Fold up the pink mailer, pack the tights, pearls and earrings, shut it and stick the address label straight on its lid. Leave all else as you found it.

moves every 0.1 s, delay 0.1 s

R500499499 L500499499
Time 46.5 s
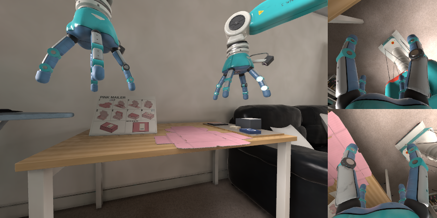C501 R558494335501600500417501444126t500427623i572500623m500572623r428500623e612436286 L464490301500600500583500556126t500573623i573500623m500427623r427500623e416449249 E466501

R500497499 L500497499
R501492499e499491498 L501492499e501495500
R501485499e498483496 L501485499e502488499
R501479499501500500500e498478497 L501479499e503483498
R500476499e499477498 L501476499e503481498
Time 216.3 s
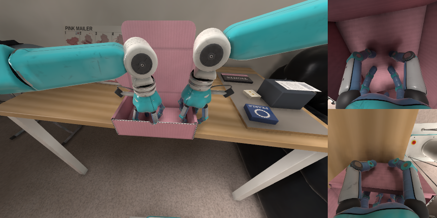C540 R520566314496599510425504434039t500474623i527500623m500526623r473500624e588488286 L487569314502599511448492585042t500528623i527500623m500473623r473500623e419513282 E502540

R501469500497499510500
R502469501496499514500
R502478501496499516500 Li503500502
R502482502496499518500
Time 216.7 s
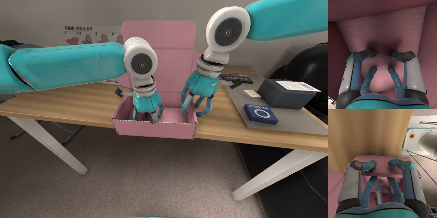C540 R520555314480598506426489434039t500474623i526500623m500526623r473500624e598485284 L487569314502599511448492585042t500528623i527500623m500473623r473500623e419513282 E502540

R499483504497499519500t500504500i495500500m500495500r505500500
R489489507498500522500t500504499i494500498m500494498r507500498
R479496509500500524500t500513495i481500492m500481492r520500492
R484505506501500516500t500504499i494500498m500494498r506500498
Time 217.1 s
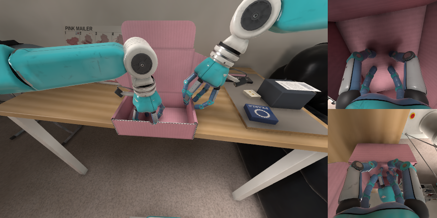C540 R517549317452588503434465434031t500477622i522500622m500521622r478500623e605491279 L487569314502599511448492585042t500528623i527500623m500473623r473500623e419513282 E502540

R494511502501500506500t500510496i486500494m500486494r514500494
R499511501t500495503i508500504m500508504r492500504
R500510500r491500504 Li504500502m500496502
R500510500i511500505
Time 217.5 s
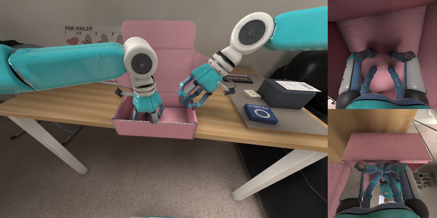C540 R514553318443582504438460433018t500483621i512500619m500514620r486500620e604495277 L487569314502599511448492585042t500528623i527500623m500473623r473500623e419513282 E502540

R502513499i512500505
R503513499i514500505
Rt500498501i515500505
Ri517500505 Lm500496503
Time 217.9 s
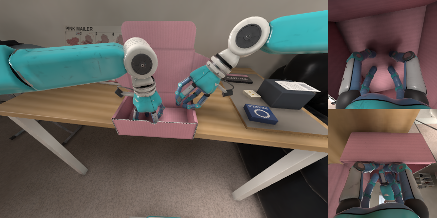C540 R513553318443582504437460433028t500480623i513500620m500521623r479500623e604495278 L487569315503599511448492585042t500528623i527500623m500473623r473500623e419514282 E502540

Rt500497501i519500505
Ri520500505 Li505500503
R504511499i522500505
Ri523500505 Lm500495502
R504513499i524500505 Li505500502
R505515498t500498500i525500505
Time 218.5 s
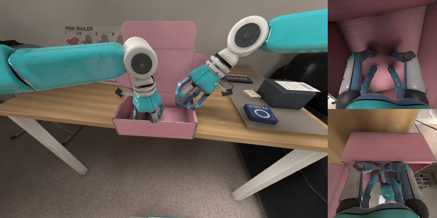C540 R513553319443582504437460433030t500478624i516500622m500521623r479500623e603495278 L487569315503599511448492585042t500528623i527500623m500473623r473500623e419514282 E502540

R505515498i525500505
Ri527500505 Li506500502
Ri527500504
Rt500499500i528500504
R505512497t500495500i533500502m500505500r495500500e504503497 Lm500494502
R506499497t500493500i536500501m500507500r494500500
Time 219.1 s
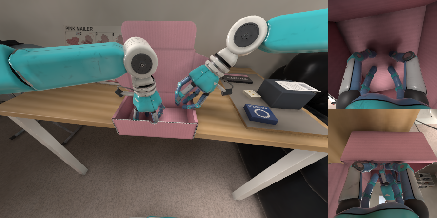C540 R513553319444583504437460434033t500476623i518500622m500522623r478500623e603494279 L487569315503599511448492585042t500528623i527500623m500473623r473500623e419514282 E502540

R506485495501500498500i537500501
R509485491505501490500t500498500i534500500m500503500 Li507500502
R510494488509502481500t500501500i521500499 Lm500494502
R510501487511503475500i513500499
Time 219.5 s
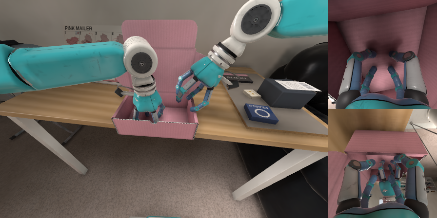C540 R514548315455589510431473432043t500471623i540500624m500527623r473500623e604488280 L488569314503599511448493585043t500528623i527500623m500472623r473500623e419513282 E502540

R513500487511504473500i511500500
R514499487510504472500i510500500
R513500489510504473500i508500500 Li507500502m500500501
R506513495506502483500i504500501 Lm500501501
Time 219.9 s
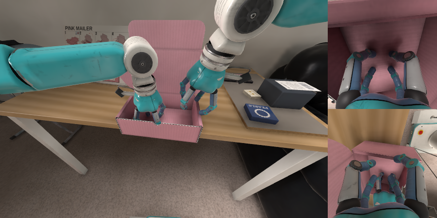C540 R519549310492596526424511435042t500472623i545500624m500527623r473500623e594481286 L488569314504599511448493585047t500528623i527500623m500468623r473500623e418514282 E502540

R502522502i487500500
R502527505i483500499 Lm500502501
R500527504500500500500t500504500i499500499m500496500r504500500 Lm500503501
R499527502t500501502i497500499r505500500 Li508500502m500503501
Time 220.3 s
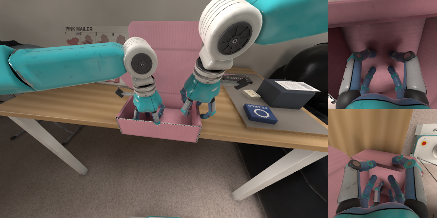C540 R520555313499595531424520438039t500474620i534500624m500527623r473500623e591484288 L487569315504599511448492585044t500528623i527500623m500470623r473500623e418514283 E502540

R498526501t500498503i494500499m500496500r505500500 Lm500502501
R500501504499500500500t500493505i494500500m500506500r494500500 L500501504499500500500m500502501
Rt500492506
Rt500493504 L499502503
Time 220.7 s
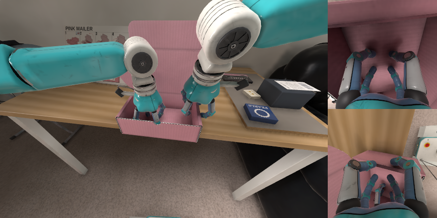C540 R521554313501594533424522439045t500469623i532500624m500528623r472500623e590483287 L488569314504599510448494585043t500528623i530500623m500472624r473500623e419513282 E502540

Rt500498501 Li505500501m500501500
R499498499 L498502499
Rt500502499 Li504500501
R501500497498501501500t500508498i493500498m500495499r506500499
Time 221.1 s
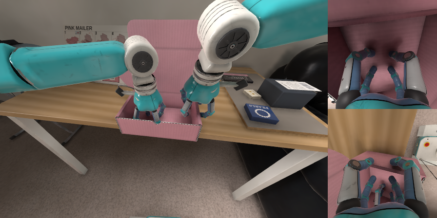C540 R521555313500595532424521438051t500467624i531500624m500531623r469500623e591484287 L488569315504599510448493585042t500528623i530500623m500472624r473500623e419513282 E502540

R504503491496504502500t500516494i481500493m500483494r518500493 Li503500501m500501499
R504508488496505502500t500523491i472500487m500473488r528500487
R502514487t500518492i476500488m500476489r523500488
R498513490t500507498i489500496m500490497r509500497 Li502500501m500499500
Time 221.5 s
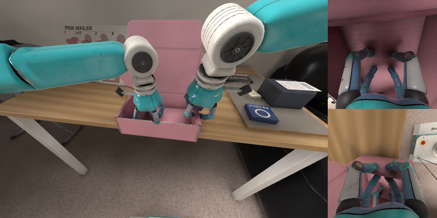C540 R522558309499596528421517442014t500485618i515500617m500512616r488500616e593486285 L487569315503599511448493585041t500528623i531500623m500474623r473500623e419513282 E502540

Rt500505499i489500497r508500498 Li501500501
Rt500513494i479500489m500483491r518500491 Li500500501
Rt500517490i474500483m500478485r522500485 Li499500501
Ri473500481
Rr522500483 Li498500501
Rm500478484
